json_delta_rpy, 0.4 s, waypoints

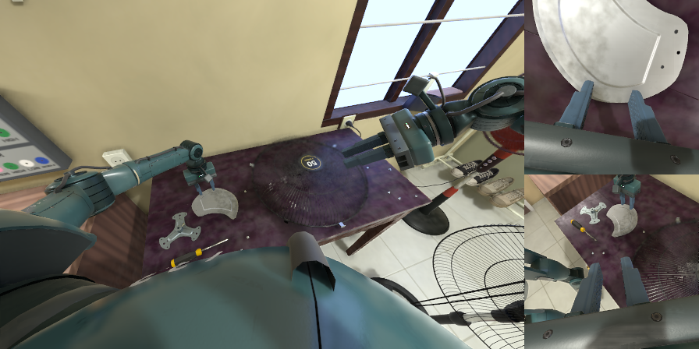R 420 -114 1132, 0 77 -64, 100 0 0, 24. L 501 338 784, -6 -5 -100, -62 78 0, 44. Base. Head 11 49. Camera 106 16 1395, 65 13 -75, 20 -98 0

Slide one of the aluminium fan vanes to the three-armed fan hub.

{"right": {"position": {"x": 0.0, "y": -0.3, "z": -0.3}, "rotation": {"roll": -0.1, "pitch": 0.1, "yaw": -0.1}, "grip": 0.23}, "left": {"position": {"x": -0.4, "y": -0.2, "z": -12.4}, "rotation": {"roll": 0.0, "pitch": 0.3, "yaw": -0.5}}, "base": {"forward": -0.2, "left": -0.2, "turn_left": 0.0}, "head": {"pan": 0.0, "tilt": -0.2}}
